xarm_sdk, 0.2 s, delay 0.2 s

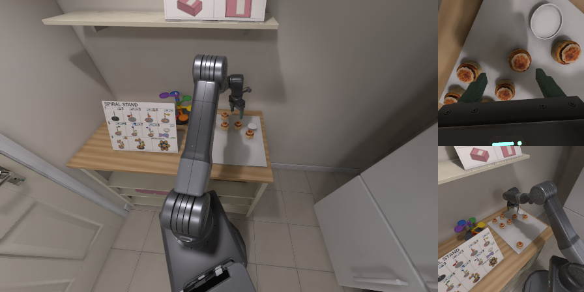R 578 -464 968, 2 -10 -99, -99 -16 0, 84. Base. Head -24 50. Camera -97 -34 1578, 59 -26 -77, -41 -91 0
arm.set_servo_cartesian([578.0, -464.2, 967.9, -179.7, -6.0, -81.1])
arm.set_gripper_position(649)
base.move(0.0, 0.0, 0.0)
head.move(-24.1, 50.0)

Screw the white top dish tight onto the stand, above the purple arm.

arm.set_servo_cartesian([525.7, -542.1, 934.4, -180.0, -0.9, -88.4])
base.move(-0.1, 0.0, 0.0)
head.move(-24.2, 49.9)
